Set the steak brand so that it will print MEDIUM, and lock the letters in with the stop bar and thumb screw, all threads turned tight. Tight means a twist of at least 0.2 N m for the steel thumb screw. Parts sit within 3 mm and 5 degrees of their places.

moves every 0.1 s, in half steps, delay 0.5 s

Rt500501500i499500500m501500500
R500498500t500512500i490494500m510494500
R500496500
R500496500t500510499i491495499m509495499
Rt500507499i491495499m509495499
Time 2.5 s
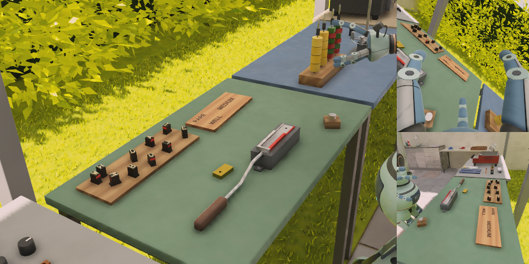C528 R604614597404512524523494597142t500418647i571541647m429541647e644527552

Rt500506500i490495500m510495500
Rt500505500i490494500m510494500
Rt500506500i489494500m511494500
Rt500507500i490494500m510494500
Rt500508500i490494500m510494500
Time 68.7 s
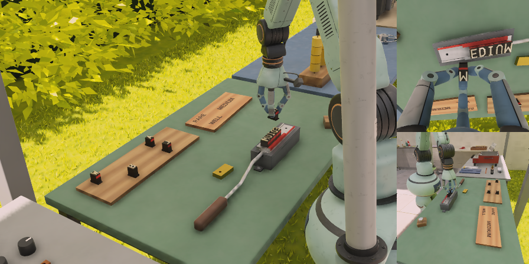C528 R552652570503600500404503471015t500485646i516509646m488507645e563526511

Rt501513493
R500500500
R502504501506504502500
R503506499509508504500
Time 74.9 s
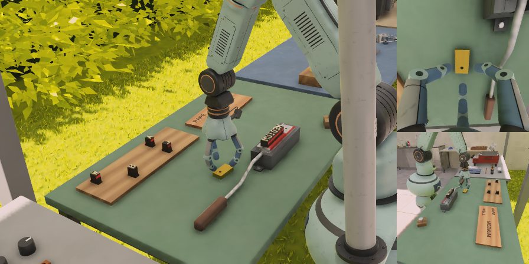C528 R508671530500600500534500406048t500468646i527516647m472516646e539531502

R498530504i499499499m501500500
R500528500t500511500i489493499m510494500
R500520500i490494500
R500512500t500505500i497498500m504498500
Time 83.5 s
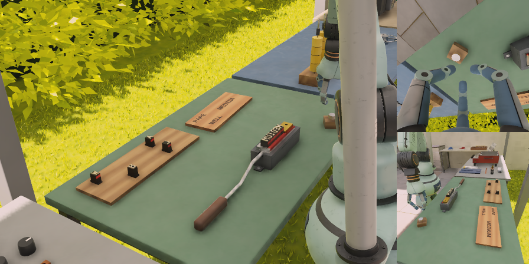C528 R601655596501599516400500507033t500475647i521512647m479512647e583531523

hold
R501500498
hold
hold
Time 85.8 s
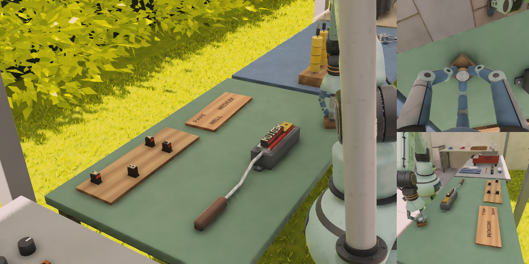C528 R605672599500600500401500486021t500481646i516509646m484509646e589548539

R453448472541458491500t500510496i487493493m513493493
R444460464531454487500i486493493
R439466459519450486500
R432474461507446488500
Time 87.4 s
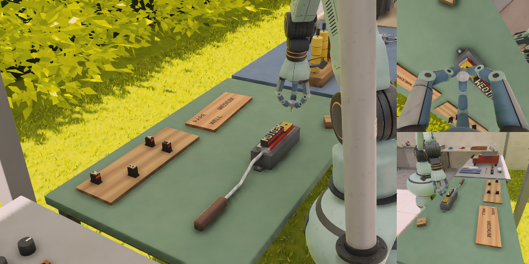C528 R565649576499600508472507404020t500482645i516509645m484509645e570524509

hold
R500504500502500501500
R500508500503500499500
R500510500
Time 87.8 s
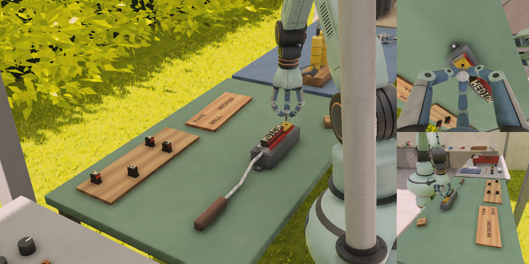C528 R562655574500600500480500402020t500482645i516509645m484509645e567528515

R500510500
R500514500
R500516500
R500518500
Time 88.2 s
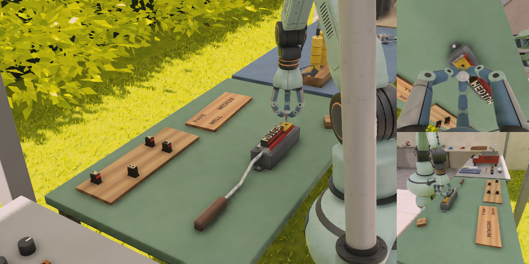C528 R562656574500600501480501402020t500482645i516509645m484509645e567528515

R500516500
R500512500
R500508500
hold
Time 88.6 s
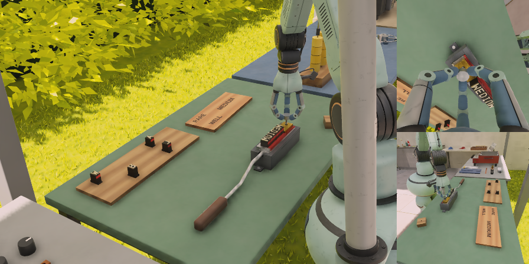C528 R562658574501600501480501402020t500482645i516509645m484509645e566529517

hold
R500502500502546501500t500510495i485492492m515492492
R500500500502592501500t500511494i484492491m516492491
R500500500502610501500i483492491
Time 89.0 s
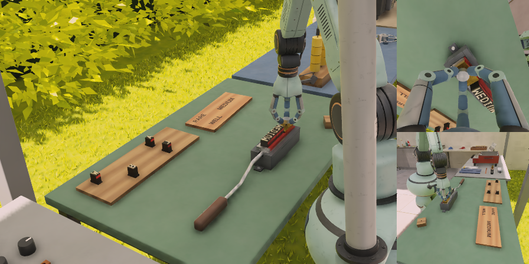C528 R562661574501600501480501402020t500482645i516509645m484509645e566531519

R500502500502610501500
R500500500502612501500
R500500500502610501500
R500500500502610501500
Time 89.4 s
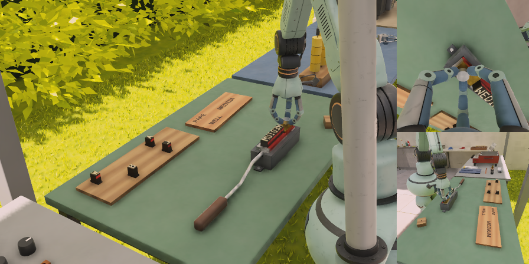C528 R562662574501600502458502409020t500482645i516508645m485509645e566531519

R500500500501610503500
R500500500501610503500
R500500500502612501500
R500500500502610501500
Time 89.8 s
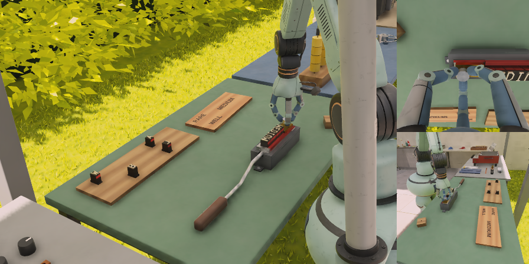C528 R562662574501600502405501468020t500482645i516508645m485509645e566531519

R500500500502610501500
R500500500502610501500
R500500500501610503500i483493491m515490491
R500500500501612503500
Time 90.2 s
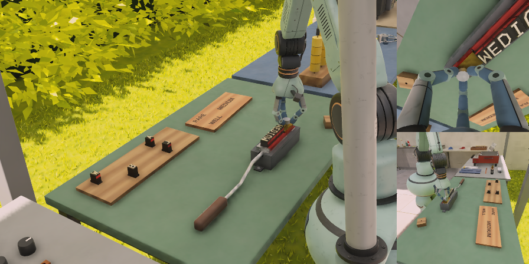C528 R562662574501600502412500548020t500482645i516508645m485509645e566531519

R500500500502608501500
R500500500502612501500
R500500500502610501500
R500500500502610501500
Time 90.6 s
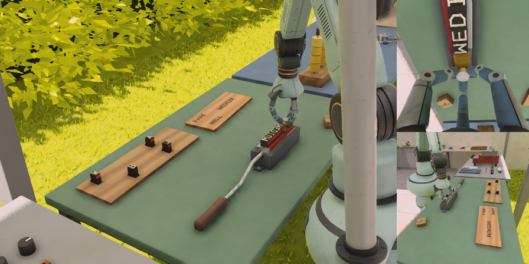C528 R562662574501600502475499597020t500482645i516508645m485509645e566531519

R500500500502610501500
R500500500502612501500
R500500500501612503500
R500500500501610503500
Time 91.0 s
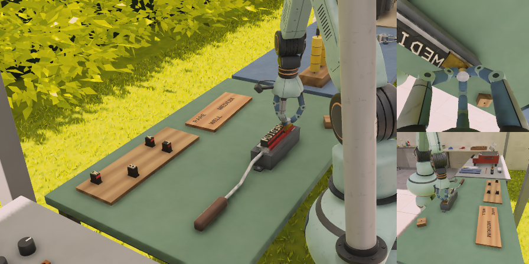C528 R562662574501600502554498584020t500482645i516509645m485509645e566531519

R500500500502612501500
R500500500502612501500
R500500500502612501500t500508497i487495494m512493494
R500500500502612501500t500503499i495498498m504498498
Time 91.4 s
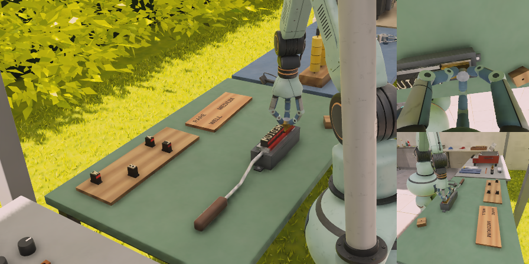C528 R562662574501600502598499518020t500482645i516509645m485509645e566531519

R500500500502602501500t500499500i501500500m499500500
R500502500500572500500t500498500i502501500m498501500
R500502500500528500500
R499500502500466500500
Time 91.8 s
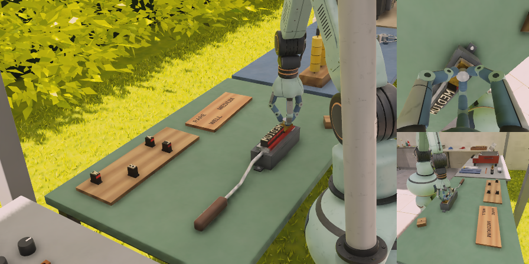C528 R562662574501600502579501439020t500482645i516509645m485509645e566531519

R500500500498420499500
R500500500498400499500
R500500500498396499500
R500500500498396499500
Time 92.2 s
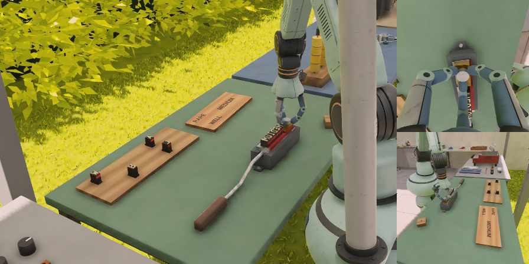C528 R562662574501600501530501405024t500480645i518509646m483510645e566531519

R500500500498394499500
R500500500500396500500
R500500500500398500500
R500500500498396499500
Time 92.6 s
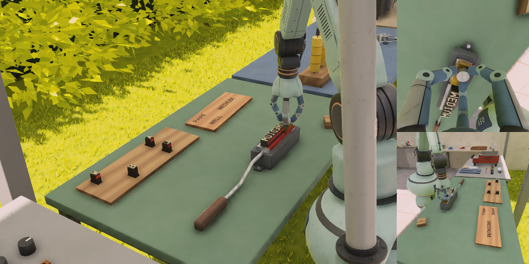C528 R562662574501600501577500436025t500480645i518510646m482510645e566531519

R500500500498396499500
R500500500498396499500
R500500500498396499500
R500500500498394499500
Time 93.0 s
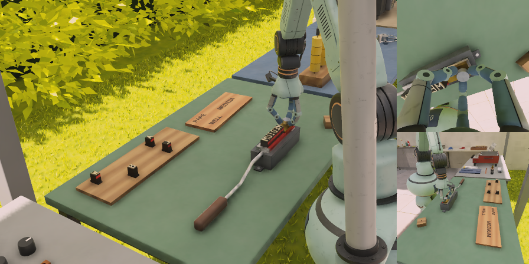C528 R562662574501600502600499509025t500480645i518510646m482510645e566531519

R500500500498394499500
R500500500498396499500
R500500500500396500500
R500500500500394500500
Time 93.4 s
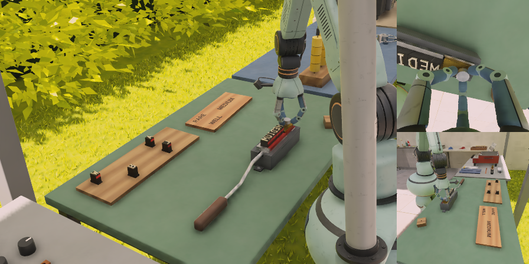C528 R562662574501600501565499576025t500480645i518510646m482510645e566531519

R500500500499394497500
R500500500499396497500
R500500500498396499500
R500500500498396499500
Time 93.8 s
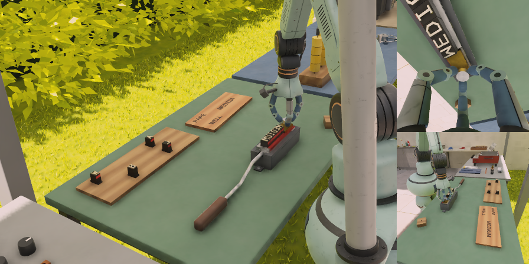C528 R562662574501600501492499600025t500480645i518510646m482510645e566531519

R500500500498396499500
R500500500498394499500
R500500500498396499500
R500500500501396498500
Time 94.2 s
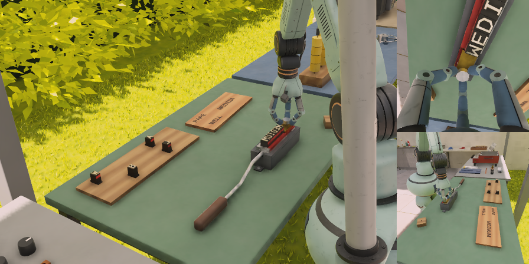C528 R562662574501600501424500565025t500479645i518510646m482510645e566531519

R500500500501396498500
R500500500498396499500
R500500500498396499500t500502501i498499501m502499501
R500500500498396499500
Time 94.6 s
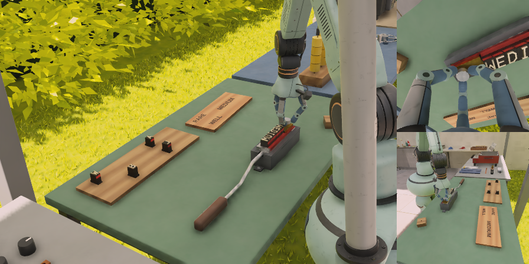C528 R562662574501600501400501492025t500479645i518510646m482510645e566531519

R500500500498402499500t500503501i497499501m502499501
R500500500500440500500t500499500i499500500m501500500
R500500500500480500500t500505497i492495496m507496496
Rt500511494i486490491m514492492
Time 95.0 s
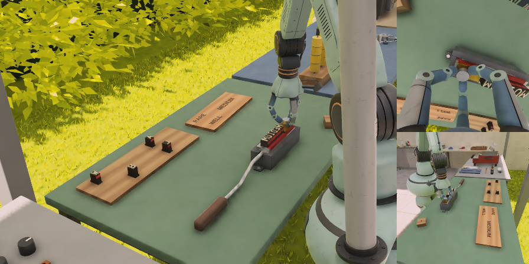C528 R562662574501600501435501424025t500480645i518510646m482510645e566531519

Rt500515493i482488489m518490489
R500500500500508500500
R500500500502546501500t500513494m517491491
R500500500502588501500
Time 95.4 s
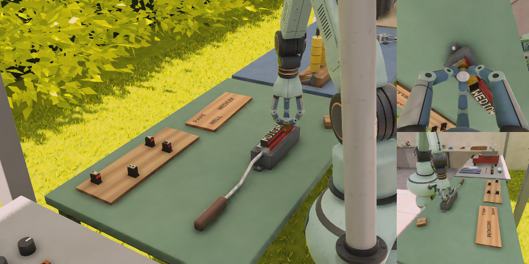C528 R562662574500600501485501401023t500480647i517510647m483510647e566531519

R500498500502608501500
R500498500502610501500
R500500500502612501500
R500500500502612501500
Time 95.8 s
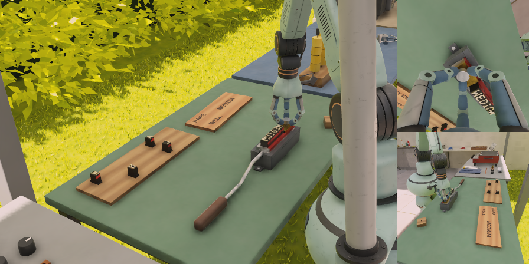C528 R562662574501600501479501402020t500482645i516509646m485509645e566531519

R500500500501612503500
R500500500501610503500
R500500500502612501500
R500500500502612501500
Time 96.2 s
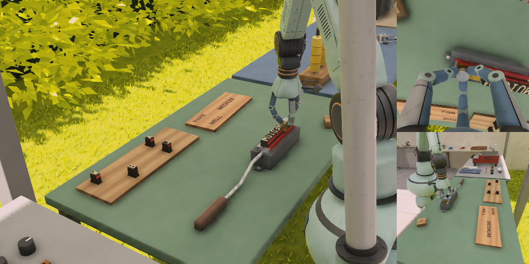C528 R562662574501600502416502446020t500482645i516508646m485509645e566531519

R500500500501612503500
R500500500501612503500i482491490m515489491
R500500500502610501500
R500500500502612501500
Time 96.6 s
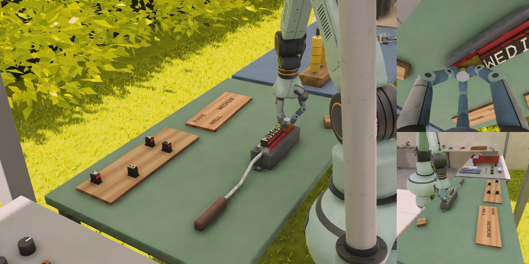C528 R562662574501600502403500525020t500482645i516508646m485509646e566531519

R500500500502612501500
R500500500502610501500
R500500500501610503500
R500500500501612503500
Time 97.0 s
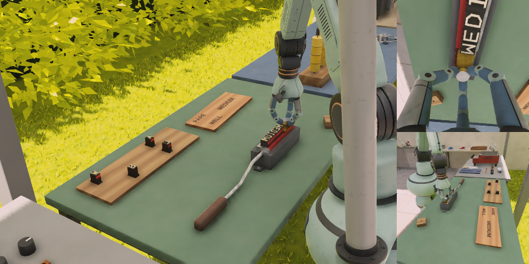C528 R562662574501600502453499588020t500482645i516508646m485509646e566531519

R500500500502612501500
R500500500502610501500
R500500500502610501500
R500500500502612501500
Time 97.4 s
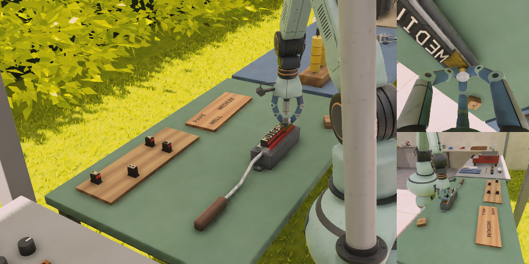C528 R562662574501600502534498594020t500482645i516509646m484509646e566531519

R500500500502610501500
R500500500502614501500
R500500500502612501500
R500500500502610501500t500510496i487492493m512492493
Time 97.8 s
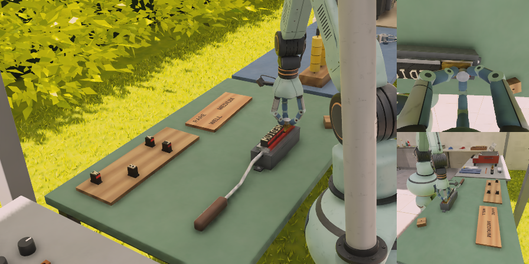C528 R562662574500600501592499538020t500482645i516509646m485509646e566531519

R500500500502612501500t500503499i495497498m504497498
R499500502502604501500t500499500i501501500m499500500
R499500502500572500500t500497500i503502500m497501500
R500500500500526500500m498501500
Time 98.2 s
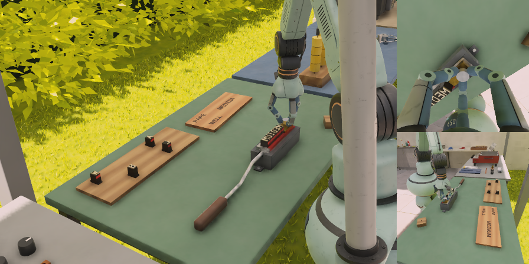C528 R562662574501600502591500457020t500482645i516509646m485509646e566531519

R500500500500468500500
R500500500498420499500
R500500500498398499500t500499500i501501500m498501500
R500500500498394499500t500498500
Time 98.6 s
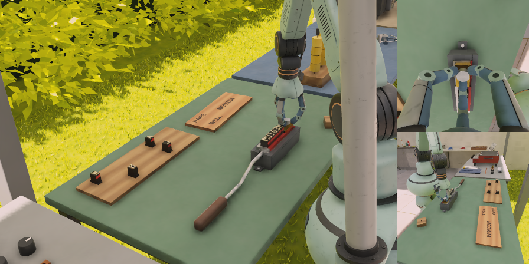C528 R562662574501600502535501406023t500481646i517509646m483510646e566531519

R500500500498396499500i502501500
R500500500498396499500t500499501
R500500500500396500500t500499501m499501501
R500500500500396500500
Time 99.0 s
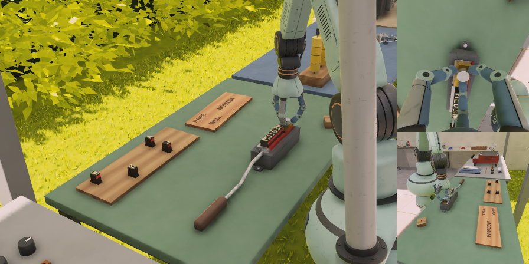C528 R562662574501600501563501422027t500479646i519510646m482511646e566531519

R500500500498394499500
R500500500498398499500
R500500500498396499500
R500500500498396499500
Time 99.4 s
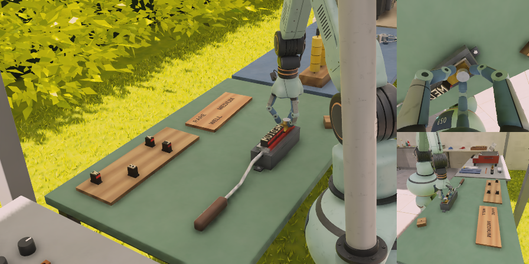C528 R562662574501600501599499489031t500477646i521511646m480511646e566531520

R500500500498394499500
R500500500500394500500
R500500500500394500500
R500500500499394497500
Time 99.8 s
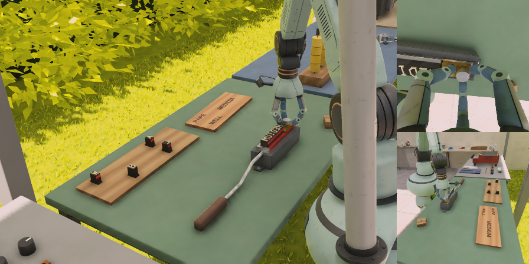C528 R562662574501600501579499562032t500476647i521512646m479512647e566531519

R500500500499396497500
R500500500498396499500
R500500500498394499500
R500500500498394499500
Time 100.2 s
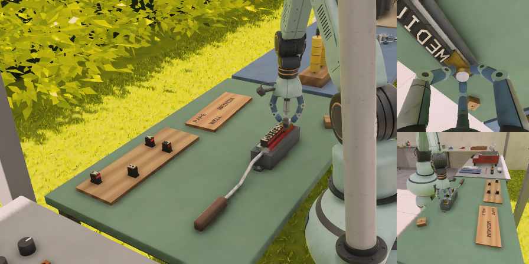C528 R562662574500600502511498599032t500476647i521512646m479512647e566531519

R500500500498394499500
R500500500498396499500
R500500500499396497500
R500500500501396498500
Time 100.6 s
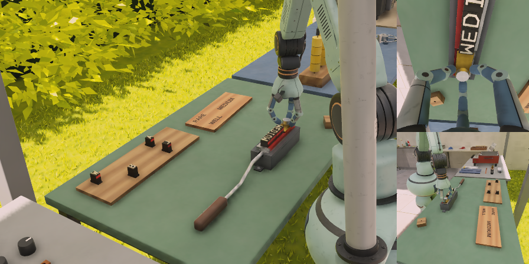C528 R562662574501600501439499579032t500476647i521512646m479512647e566531519

R500500500500394500500
R500500500498396499500
R500500500498396499500
R500500500498398499500t500505500i496498501m505497500
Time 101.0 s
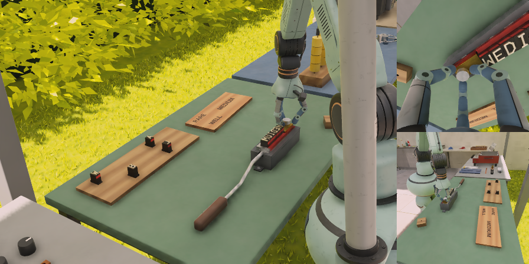C528 R562662574501600501401500513032t500476647i521512646m479512647e566531519

R500500500499396497500i492496501
R500500500499402497500t500506500i496498500m505497500
R500500500500436500500t500505500i497499500m505497500
Rt500504498i495496497m505497497
